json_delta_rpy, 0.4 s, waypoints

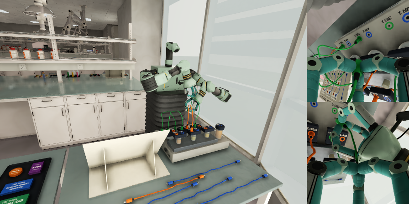R 376 45 343, 8 42 -90, 15 89 43, 0, tips 0 -7 133, 7 3 133, -5 5 133. L 346 33 217, -7 -56 -82, 6 82 -57, 8, tips 0 12 131, 11 -6 130, -10 -6 131. Base. Camera 1248 -634 658, -87 36 -33, 37 93 4

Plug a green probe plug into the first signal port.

{"right": {"position": {"x": 0.1, "y": 0.0, "z": 0.2}, "grip": 0.13, "thumb": {"thumb_x": 0.0, "thumb_y": -13.7, "thumb_z": -0.7}, "index": {"index_x": 11.1, "index_y": 7.5, "index_z": -1.1}, "middle": {"middle_x": -13.1, "middle_y": 5.5, "middle_z": -1.1}}, "left": {"position": {"x": 0.0, "y": -0.1, "z": -0.2}, "grip": 0.00, "thumb": {"thumb_x": 0.0, "thumb_y": -9.0, "thumb_z": -7.0}, "index": {"index_x": -14.0, "index_y": 7.0, "index_z": -9.0}, "middle": {"middle_x": 14.0, "middle_y": 7.0, "middle_z": -10.0}}}
